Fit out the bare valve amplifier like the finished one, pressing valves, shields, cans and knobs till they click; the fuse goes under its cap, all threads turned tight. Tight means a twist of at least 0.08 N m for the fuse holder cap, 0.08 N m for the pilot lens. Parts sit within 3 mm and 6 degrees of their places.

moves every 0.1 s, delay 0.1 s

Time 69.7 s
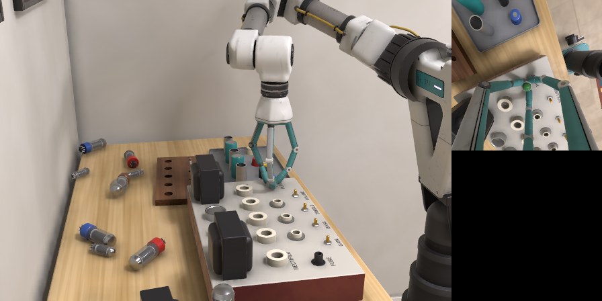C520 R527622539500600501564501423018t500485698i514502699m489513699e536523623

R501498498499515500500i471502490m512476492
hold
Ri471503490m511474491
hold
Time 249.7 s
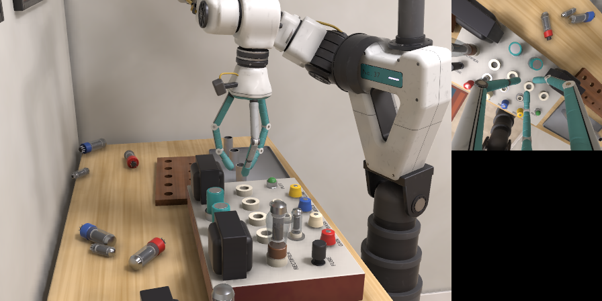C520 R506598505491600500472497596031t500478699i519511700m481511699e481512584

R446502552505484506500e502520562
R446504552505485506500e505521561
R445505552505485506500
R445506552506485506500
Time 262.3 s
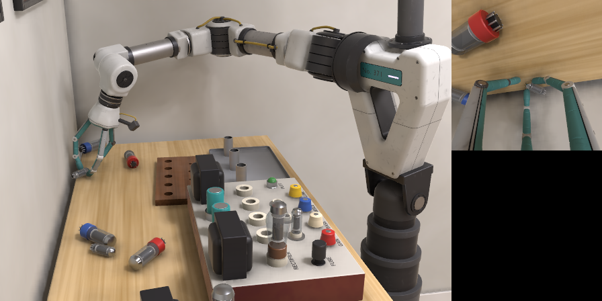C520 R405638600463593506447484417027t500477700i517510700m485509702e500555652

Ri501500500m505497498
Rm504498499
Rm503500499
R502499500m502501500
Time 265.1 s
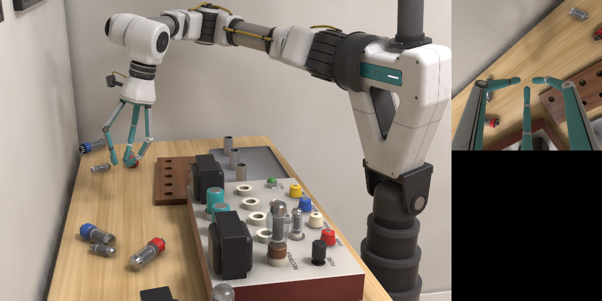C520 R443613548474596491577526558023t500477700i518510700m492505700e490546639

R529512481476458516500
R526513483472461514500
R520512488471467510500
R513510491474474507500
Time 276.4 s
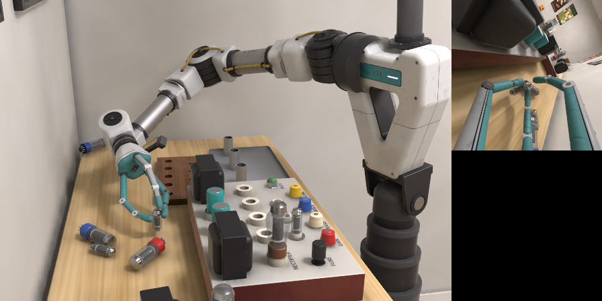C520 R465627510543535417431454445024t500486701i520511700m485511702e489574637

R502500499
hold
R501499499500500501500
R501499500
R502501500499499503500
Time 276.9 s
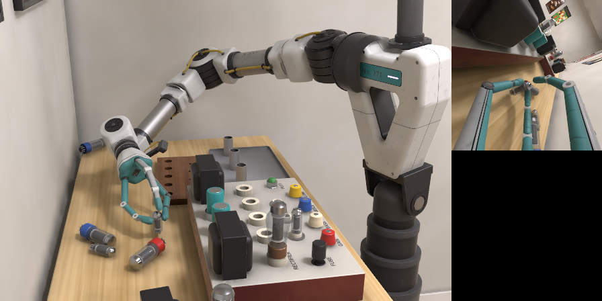C520 R465628510542532415429453447024t500486701i520511700m485511702e489575637

R502504500498498504500
R502506500498498505500
R502506500498498504500
R500504502
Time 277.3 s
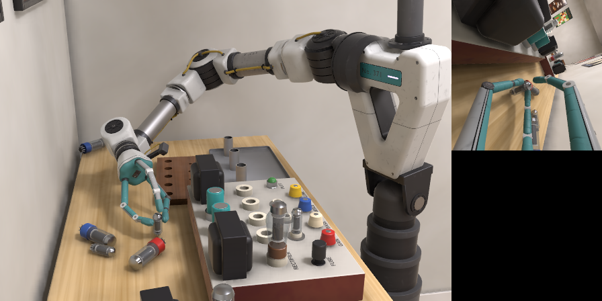C520 R465629510542533415432449447024t500486701i520511700m485511702e489576637

R499502504
R498501505
R499501505
hold
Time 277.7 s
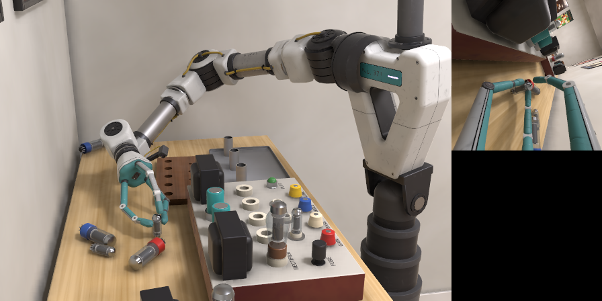C520 R465630511542532415434447447024t500486701i520511700m486512702e490577637

hold
hold
Rt500504499m502496499
Rt500501500m501499500
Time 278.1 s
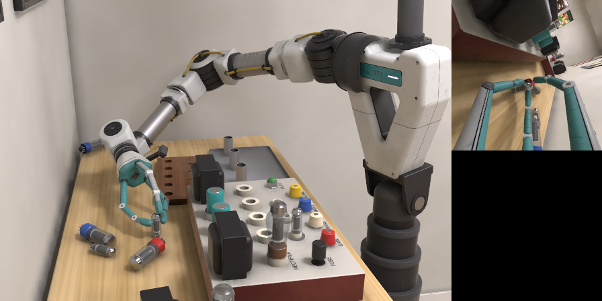C520 R464630512542532415434447447024t500487701i520511700m486512702e490577637

Rt500499500m499500500
Rt500498500i501501500m498500500
R501499500t500497500i502501500m498500500
Rt500497500i503502500m498501500
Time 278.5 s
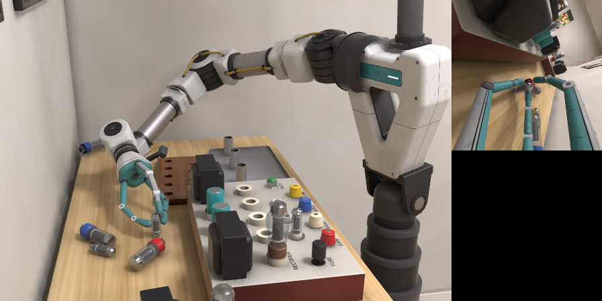C520 R464631512542533415434447447026t500485701i520512700m484513702e490577637

Rt500494499i505503500m496502499
Rt500488499i509505500m492502499
Rt500488499i509505500m492502499
Rt500493500i505503500m495500499
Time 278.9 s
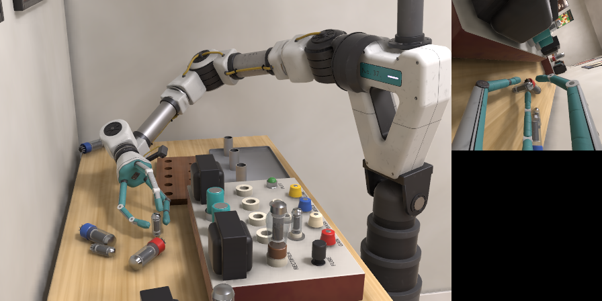C520 R464631512542533415434448447039t500478700i526515700m480515701e490577637

Rt500498500i500500499
Rt500501499i497498499
R502498499501500501500i496498499
R502498499504500503500i496498500
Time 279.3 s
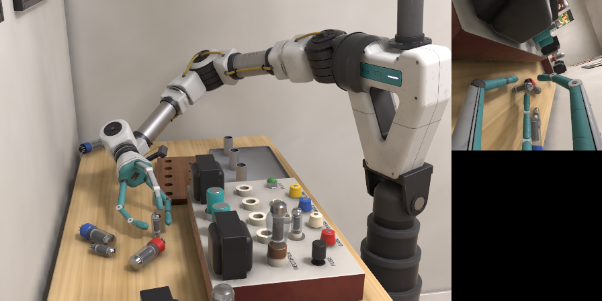C520 R464631512542533415434448447048t500471700i529517699m475515700e490577637

R502496498509500506500i497498500
R503494496517498512500
R504493495523496518500
R504492494526493523500
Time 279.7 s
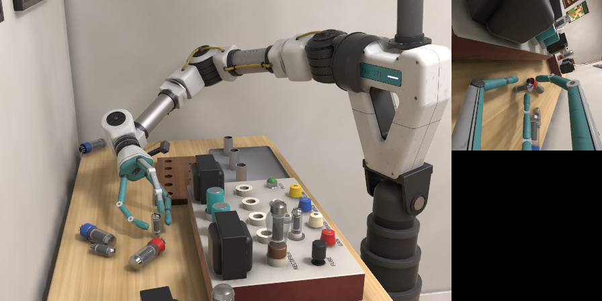C520 R464631511540547421439449439045t500472699i525515699m475515700e489573638

R503494494526491526500
R503494494525487527500
R502495494524483528500
R502495495522479527500
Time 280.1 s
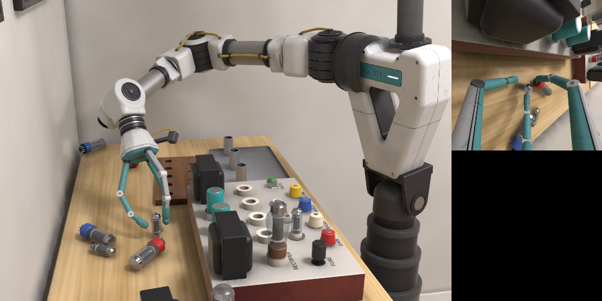C520 R465631511529578444463455419045t500472699i525515699m475515700e484563632

R501495495521477525500e481469461
R502496495521474523500
R502496494520472521500
R502497494520470518500
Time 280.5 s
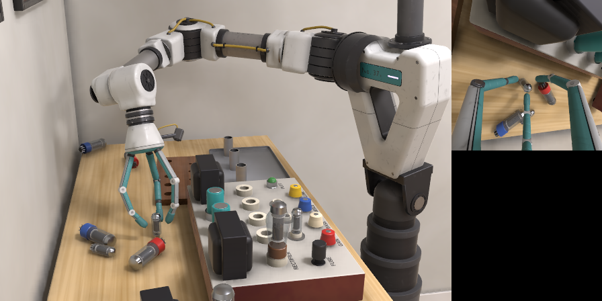C520 R464631511514595472500472404045t500472699i525515699m475515700e477552619

R502498495519470516500
R502498496516474512500
R502497497512481508500
R501498499507489504500
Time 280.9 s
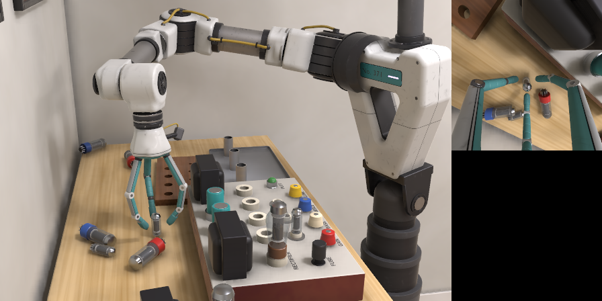C520 R463631511502600496535495407045t500472699i525515699m475515700e473545603

hold
R501499500
hold
hold
hold
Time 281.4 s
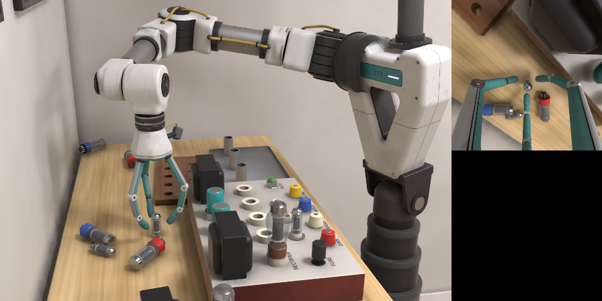C520 R463631511500600500542500409045t500472699i525515699m475515700e472543598

R502499499t500502500i498499500m503498499
R502499498t500504500i497498500m505497499
Rt500504500i497498500
Rt500504500i497498500m504498500
Rt500504500i497498500m503498500
Rt500504500i497498500m503498500
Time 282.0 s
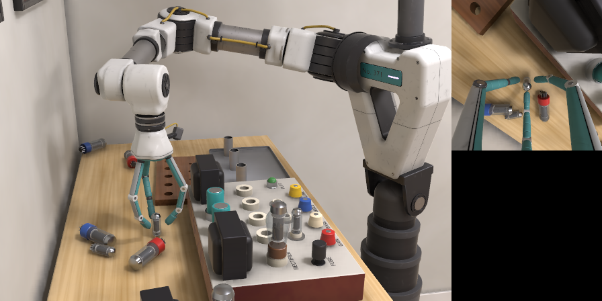C520 R463631511500600500542500409035t500476699i522512699m480512699e472543598

Rt500504500i497498500m504498500
R502498500t500504500i497498500m503498500
R502494500t500504500i497498500m503498500
R502487500t500504500i497498500m503498500
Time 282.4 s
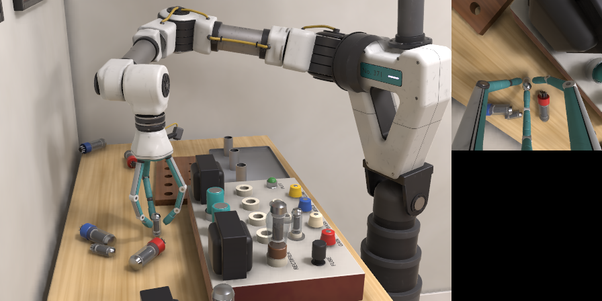C520 R463631511500600500542500409027t500481699i519510699m484510699e472543598

R502474499500499500500t500504500i497499500m503498500
R504461499500497500500t500504500i497499500m503498500
R510449497500494500500t500504500i497499500m503498500e504479500
R517443495500492500500t500504500i497498500m503498500
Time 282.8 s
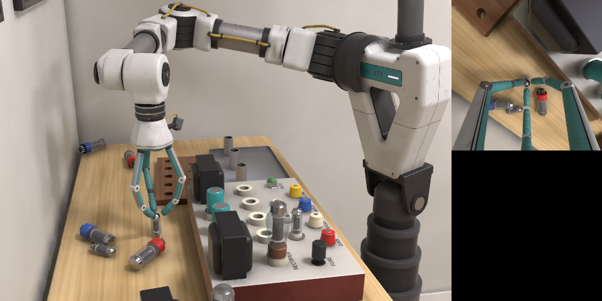C520 R464624511500600500543500410016t500487699i514508699m488507699e473540599

R528445492501491500500t500504500i497498500m503498500
R538451489501490500500t500504500i497498500m504498500
R548460485501490500500t500504500i497498500
R554469483500490500500t500504500i497498500m504498500
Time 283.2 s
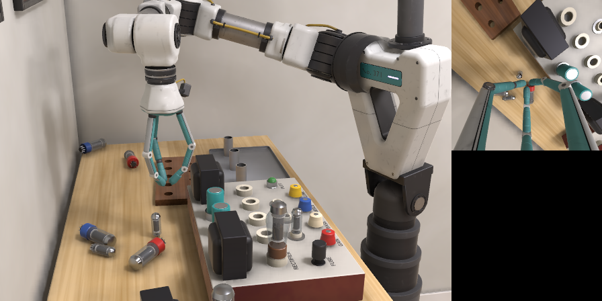C520 R472605508500600500552500414007t500492699i511506699m492505699e474532597

R559479482500491500500t500504500i497498500m503498500e503482481
R561487482500491500500i497498500m504497500
R563494482500490500500i497498501
R563501482500490499500i496498501
